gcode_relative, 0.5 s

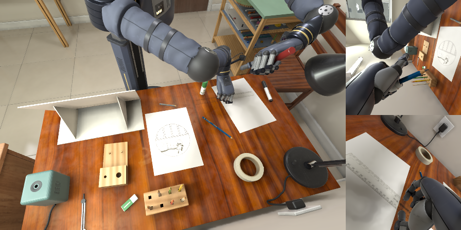R 485 -22 31, 0 -1 -100, 73 -69 1, 12, tips 17 27 107, 18 65 108, 7 44 66, -10 42 60, -22 41 54. L 569 -151 324, 22 -70 -68, 91 40 -13, 0, tips 66 -95 79, 22 -45 73, 5 -45 70, -12 -43 66, -29 -42 60. Base. Camera 492 -588 708, -23 45 -86, 87 49 3

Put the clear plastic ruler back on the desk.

T1 G91 G1 X0.0 Y-0.2 Z-26.8 A0.5 B0.2 C0.5 S0.0
